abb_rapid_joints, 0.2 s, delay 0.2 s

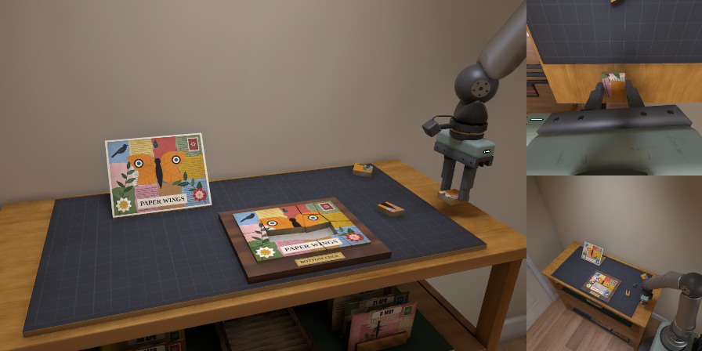R joints 30 6 1 143 0 31 -33, 297 -141 54, 0 0 -100, 8 -100 0, 39. Torso joints 471. Base. Camera 942 545 449, -28 -87 -40, -95 30 1
MoveAbsJ [29.9,5.7,1.2,143.1,-0.3,31.3,-33.2], vmax, fine, tool0;
g_MoveTo 39.1;
Set_torso [470.9];
Set_base [0.0,0.0,0.0];

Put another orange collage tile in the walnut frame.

MoveAbsJ [25.0,10.9,3.1,131.5,-1.0,37.8,-23.8], vmax, fine, tool0;
g_MoveTo 36.3;
